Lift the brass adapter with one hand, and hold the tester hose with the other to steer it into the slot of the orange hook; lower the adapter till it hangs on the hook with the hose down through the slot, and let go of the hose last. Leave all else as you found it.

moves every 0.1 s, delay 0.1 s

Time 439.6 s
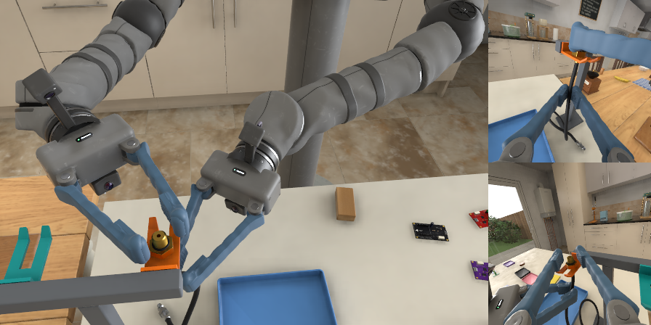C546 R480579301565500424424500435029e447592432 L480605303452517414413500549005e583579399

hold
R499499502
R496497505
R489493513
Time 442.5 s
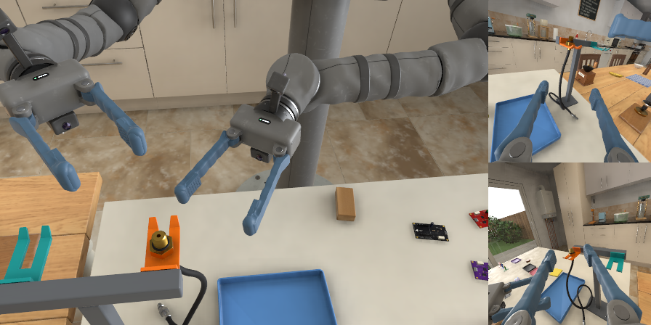C546 R464572320565500424424500435061e430597449 L489605328452517414413500549089e602588399

hold
hold
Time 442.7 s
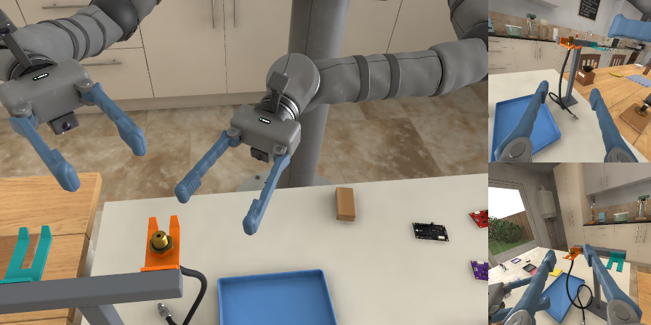C546 R464572320565500424424500435061e430597449 L489605328452517414413500549089e602588399

hold
hold
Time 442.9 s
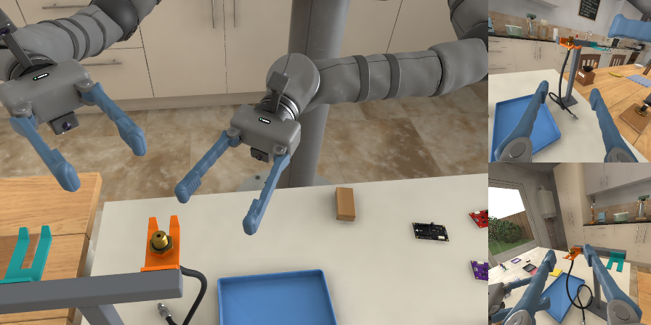C546 R464572320565500424424500435061e430597449 L489605328452517414413500549089e602588399

hold
hold
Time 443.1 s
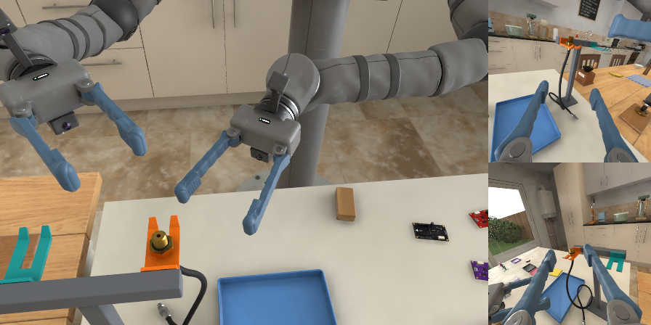C546 R464572320565500424424500435061e430597449 L489605328452517414413500549089e602588399

hold
hold
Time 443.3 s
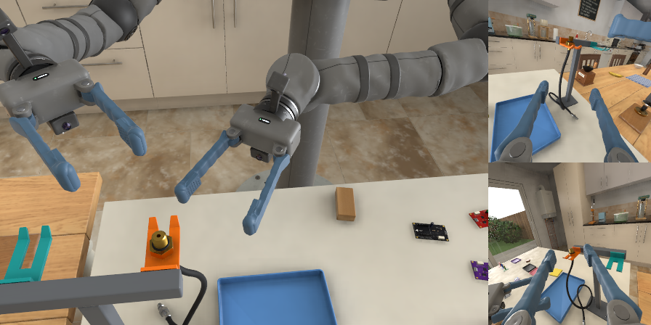C546 R464572320565500424424500435061e430597449 L489605328452517414413500549089e602588399

done
